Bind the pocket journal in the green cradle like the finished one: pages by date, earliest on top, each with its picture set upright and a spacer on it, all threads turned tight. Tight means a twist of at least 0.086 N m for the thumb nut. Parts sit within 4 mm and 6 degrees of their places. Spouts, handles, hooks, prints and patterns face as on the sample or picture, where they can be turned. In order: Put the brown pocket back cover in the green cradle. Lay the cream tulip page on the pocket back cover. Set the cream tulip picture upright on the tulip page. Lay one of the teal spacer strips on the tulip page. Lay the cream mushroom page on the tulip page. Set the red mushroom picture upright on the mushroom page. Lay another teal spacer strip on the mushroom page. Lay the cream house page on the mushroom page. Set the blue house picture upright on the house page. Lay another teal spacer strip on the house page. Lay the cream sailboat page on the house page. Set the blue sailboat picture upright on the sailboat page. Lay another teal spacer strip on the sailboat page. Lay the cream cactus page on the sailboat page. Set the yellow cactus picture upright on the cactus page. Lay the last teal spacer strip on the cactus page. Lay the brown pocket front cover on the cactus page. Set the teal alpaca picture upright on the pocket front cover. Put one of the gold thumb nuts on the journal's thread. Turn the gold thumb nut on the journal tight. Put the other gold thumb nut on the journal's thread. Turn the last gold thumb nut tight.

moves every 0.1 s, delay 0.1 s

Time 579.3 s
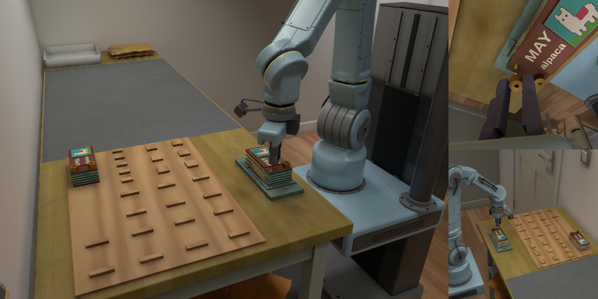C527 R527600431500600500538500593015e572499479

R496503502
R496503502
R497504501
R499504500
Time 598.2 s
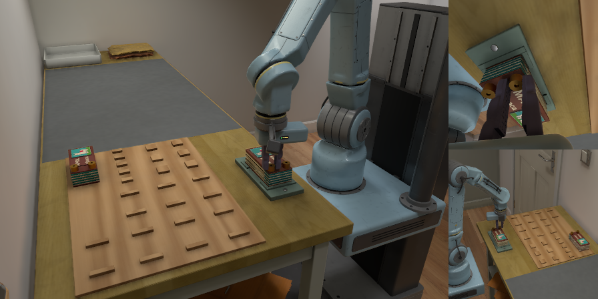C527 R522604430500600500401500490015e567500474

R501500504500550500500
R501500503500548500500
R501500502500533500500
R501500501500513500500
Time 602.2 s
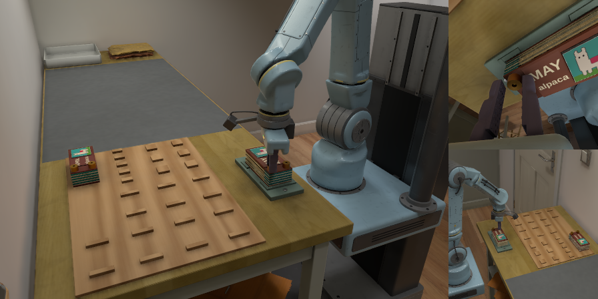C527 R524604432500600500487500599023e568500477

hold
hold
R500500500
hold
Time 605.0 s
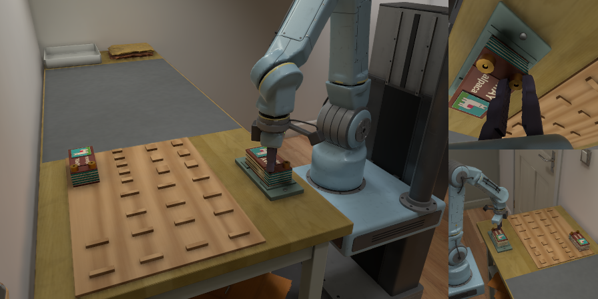C527 R524604428500600500466500406015e567500474

R498500503499551500500
R498500503500551500500
R499500503500551500500
R499500503500550500500
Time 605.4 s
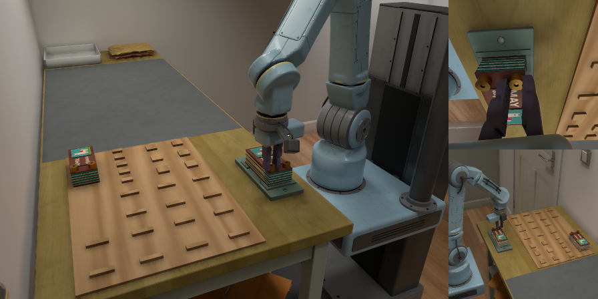C527 R523604429500600500410500455015e567500474

R500500503499550500500
R500500503499550500500
R501500503500550500500
R502500503500548500500
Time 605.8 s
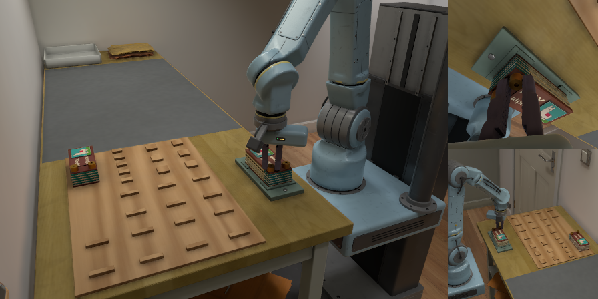C527 R522604431500600500404500528015e567500474

R501500502500532500500
hold
hold
hold
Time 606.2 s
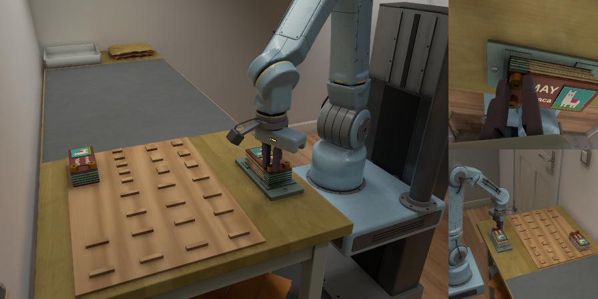C527 R523604431500600500427500569015e568500475

R500500501500494500510
R499500500500486500507
R498500499500472500500
R497500497500458500500
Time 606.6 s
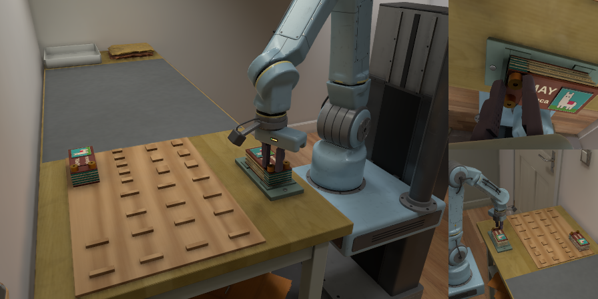C527 R523604431500600500418500557023e567500475

R498500497500450500500
R499500496500450500500
R500500495500450500500
R501500495500449500500
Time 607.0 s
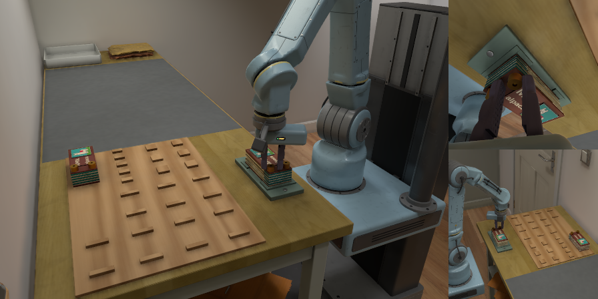C527 R522604430500600500400500498023e567500474

R502500496500449501500
R502500497500449501500
R503500497501450500500
R504500497501450500500
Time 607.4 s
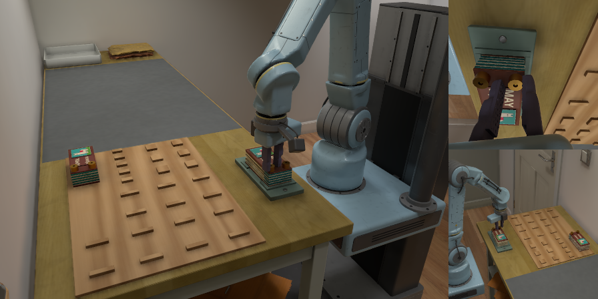C527 R523604428500600499430500429023e566500474

R504500498500449500500
R504500499500449500500
R504500500500450501500
R505500501500450501500
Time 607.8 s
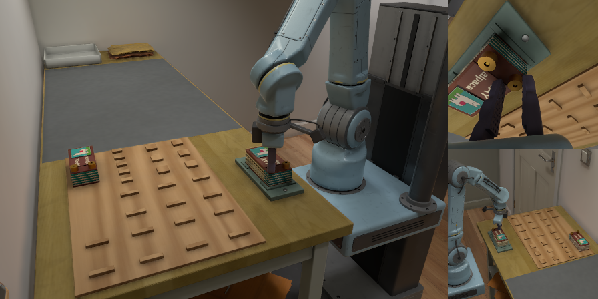C527 R524604428500600500507500400023e567500474

R505500502500449500500
R504500502501450500500
R503500503501451501500
R502500504500451500500
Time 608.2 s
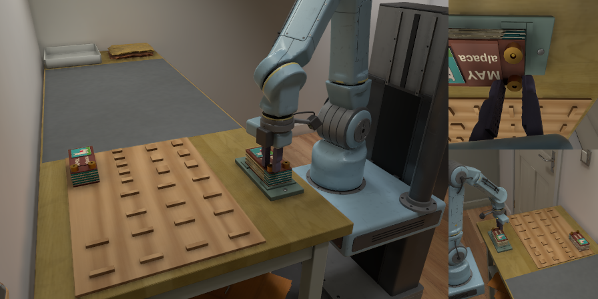C527 R526604428500600500573500431023e568500475

R502500504500451500500
R501500504500451500500
R501500504500451500500
R499500504500452500500
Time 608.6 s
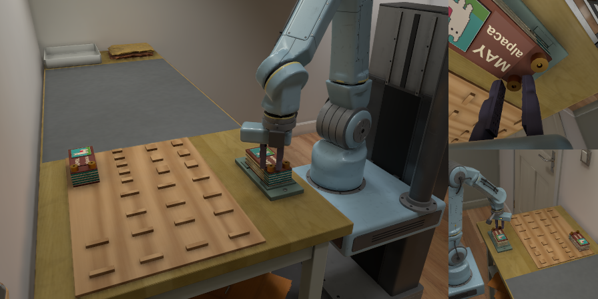C527 R527604430500600500600500497023e569500476

R499500505500451501500
R498500504500452501500
R498500503500452500500
R497500503500452500500
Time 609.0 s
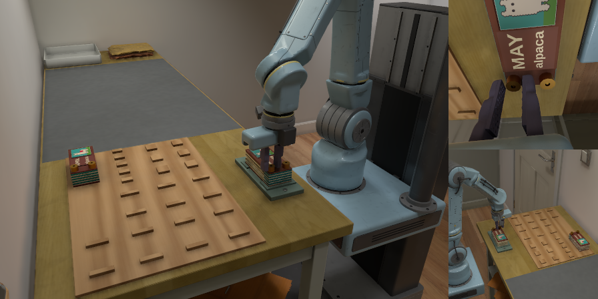C527 R526604432500600500582500557023e569500477

R496500503500451500500
R496500502500451500500
R496500500500451500500
R496500499500452500500
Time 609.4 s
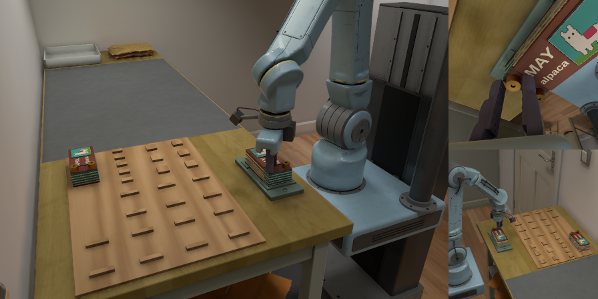C527 R525604433500600500523500597023e569500477

R497500499500463500478
R498500499500482500500
R500500499
R500500499
